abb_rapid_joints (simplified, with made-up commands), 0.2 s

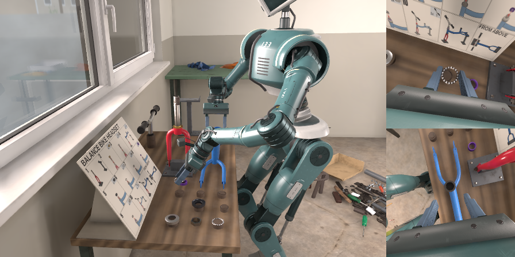R joints 28 36 -57 134 -133 92 -1, 289 -57 162, 8 33 -94, 97 -25 0, 62. L joints 49 47 -88 106 17 -55 -107, 479 178 70, 59 -9 -80, -15 -99 0, 39. Torso joints 393. Base. Camera 562 1264 662, -12 -93 -34, -99 14 -2
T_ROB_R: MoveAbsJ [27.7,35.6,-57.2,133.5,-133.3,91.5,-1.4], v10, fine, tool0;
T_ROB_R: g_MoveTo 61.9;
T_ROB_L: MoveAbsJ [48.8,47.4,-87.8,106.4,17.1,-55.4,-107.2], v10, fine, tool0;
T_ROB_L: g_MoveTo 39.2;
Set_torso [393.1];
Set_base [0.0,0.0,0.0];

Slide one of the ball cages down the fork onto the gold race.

T_ROB_L: MoveAbsJ [54.0,48.5,-86.5,113.8,23.5,-61.3,-110.8], v300, fine, tool0;
T_ROB_L: g_MoveTo 29.3;
